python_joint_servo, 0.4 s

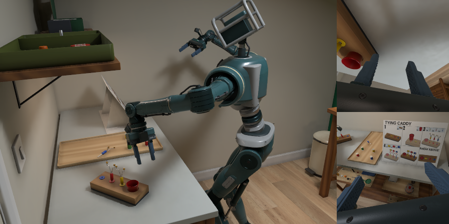R joints 66 79 -34 107 -50 66 -42, 446 -269 1235, 43 80 -42, 90 -41 16, 110. L joints 39 101 -53 105 -95 94 -27, 255 570 945, -32 21 -93, -55 -83 0, 51. Torso joints 401. Base. Camera -316 1412 1536, 45 -82 -36, -88 -46 -4
right.servo_j([1.144, 1.378, -0.592, 1.859, -0.879, 1.146, -0.736])
right.gripper.move(0.110)
left.servo_j([0.674, 1.765, -0.931, 1.825, -1.659, 1.643, -0.469])
left.gripper.move(0.051)
torso.move(0.401)
base.move(0.000, 0.000, 0.000)

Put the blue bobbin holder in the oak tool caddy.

left.servo_j([0.708, 1.687, -0.879, 1.712, -1.571, 1.656, -0.253])
